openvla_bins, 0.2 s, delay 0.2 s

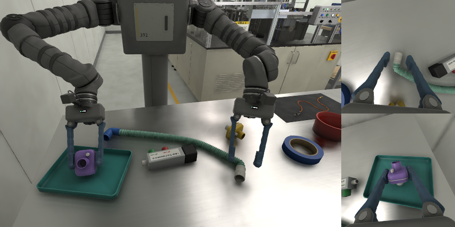R -233 134 525, 11 96 -25, -99 8 -13, 52. L 203 123 524, -18 98 -3, -96 -16 24, 51. Camera 1306, 2 -84 -54

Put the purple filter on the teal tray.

128 128 128 128 128 128 87 130 111 125 128 128 128 184
